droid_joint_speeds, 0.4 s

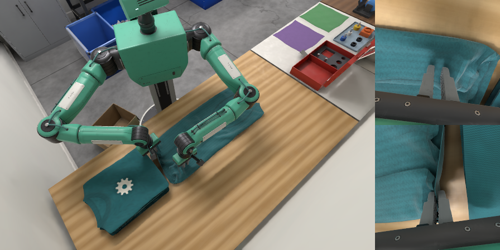R joints 84 45 -96 117 -93 77 50, 482 -144 849, -6 13 -99, 38 -91 -14, 4. L joints 77 17 -84 89 77 -86 -87, 600 -12 847, 3 -8 -100, 38 -92 9, 12. Torso joints 580. Base. Camera 1010 -50 1900, -51 9 -86, 29 95 -7

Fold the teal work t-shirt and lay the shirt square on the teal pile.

[0.00, 0.00, 0.00, 0.00, 0.00, 0.00, 0.00, 0.97, -0.02, 0.00, -0.01, -0.01, -0.01, 0.01, 0.00, 0.89, 0.000, 0.000, 0.000, 0.000]
